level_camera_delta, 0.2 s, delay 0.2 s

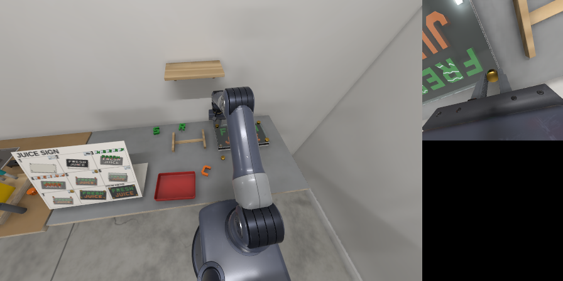R 41 690 668, 0 100 1, -100 0 -2, 25. Base. Head -8 52. Camera 749, 0 79 61, 100 0 0

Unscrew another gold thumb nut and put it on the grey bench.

R500500501499399499490 B500500500 E500500
